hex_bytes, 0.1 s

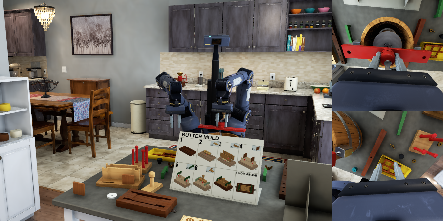R 53 419 1756, 1 100 0, -99 1 -15, 34. L 312 397 1688, 0 100 0, -91 0 41, 40. Base. Camera 669, 0 18 98, 100 0 0

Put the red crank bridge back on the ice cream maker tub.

800800800800800800B0F8037FF815800800800C7A800800800
